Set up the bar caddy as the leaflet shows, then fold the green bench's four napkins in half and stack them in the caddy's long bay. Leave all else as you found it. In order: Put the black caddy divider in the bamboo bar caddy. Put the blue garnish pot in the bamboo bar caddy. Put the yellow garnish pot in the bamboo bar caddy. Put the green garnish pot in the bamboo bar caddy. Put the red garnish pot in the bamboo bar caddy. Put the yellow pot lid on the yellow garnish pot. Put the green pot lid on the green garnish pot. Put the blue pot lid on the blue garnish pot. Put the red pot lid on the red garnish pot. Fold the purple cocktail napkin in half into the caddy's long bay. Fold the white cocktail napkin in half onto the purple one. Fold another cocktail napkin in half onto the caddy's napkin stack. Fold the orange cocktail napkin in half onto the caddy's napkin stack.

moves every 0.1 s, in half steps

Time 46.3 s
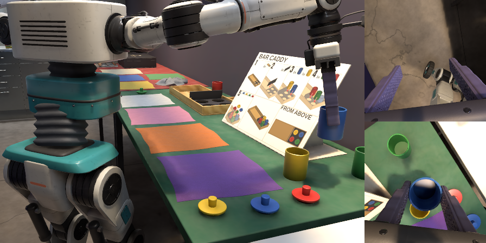C517 R580553425520598491461500408055e495502413 L339538612500600500598500521090e285493565

R435482574501484501500e467498487
R438484574501484501500e473500490
R441484577501484501500e482502493
R444486580503484503500
R448488581503482503500
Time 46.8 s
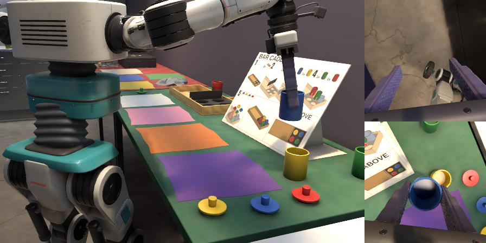C517 R563548446521598494475500403055e488501410 L339538612500600500598500521090e285493565

R452492585501480501500
R455492588501478501500
R459494589501476501500e530506510
R465496592501474501500e540504514
R469498594501474501500e548500520
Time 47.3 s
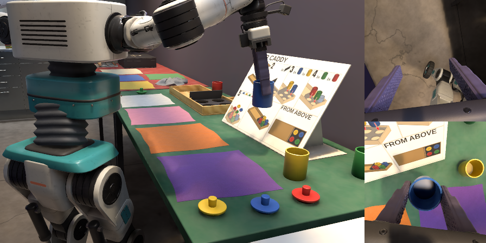C517 R552546470522598499497500400055e494501412 L339538612500600500598500521090e285493565

R468500595501476501500
R469500596503476500500
R471500595501474501500
R471500595501474501500
R471500595500476500500
